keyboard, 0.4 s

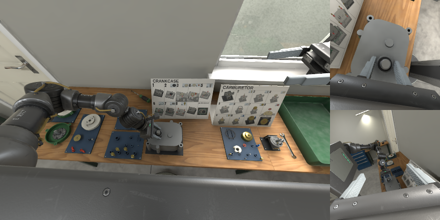R 309 200 275, -96 24 15, 18 8 98, 110. L -37 627 265, 53 85 1, 1 0 -100, 48. Base. Head 3 56. Camera 749, 0 83 56, 100 0 0

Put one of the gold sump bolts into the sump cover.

L> a42 r28 s10 q3 j1
